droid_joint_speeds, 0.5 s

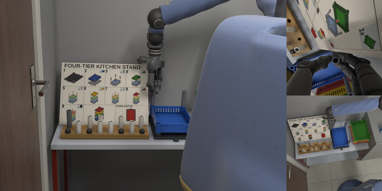R joints 120 21 -132 94 -60 23 -152, 844 -150 155, 3 -5 -100, 66 -75 6, 6, tips 0 -16 175, 15 16 178, -15 10 177. Torso joints 558. Camera -477 667 641, 82 -47 -31, -48 -87 5

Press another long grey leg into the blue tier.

[-0.03, 0.00, 0.00, -0.01, 0.02, -0.03, 0.00, 1.00, 0.000, 0.000, 0.000, 0.000, -0.002, -0.002, 0.000, 0.003, 0.001, 0.000]
